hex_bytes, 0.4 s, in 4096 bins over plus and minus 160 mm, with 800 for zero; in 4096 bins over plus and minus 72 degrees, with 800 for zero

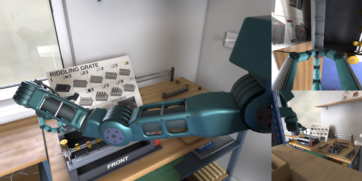R -305 458 570, -2 98 21, 1 21 -98, 14, tips 0 -14 151, 13 8 151, -14 8 152. Base. Camera 562, -1 46 89, 100 1 0

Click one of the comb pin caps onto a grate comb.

7F37D875E800800800E388007D37FF8208148017E8814803800800800
